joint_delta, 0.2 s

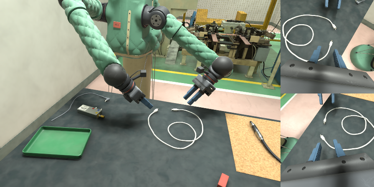R joints 107 -16 -133 62 3 54 -105, 733 421 74, -43 52 -74, 71 70 8, 40. L joints -7 57 24 111 -88 84 -49, 619 583 71, 38 -53 -76, -85 -52 -6, 41. Torso joints 607. Camera 1392 646 534, -80 -32 -51, -38 92 2

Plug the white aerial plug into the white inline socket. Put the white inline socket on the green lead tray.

R474474510447436571513500 L522522455482517522478500
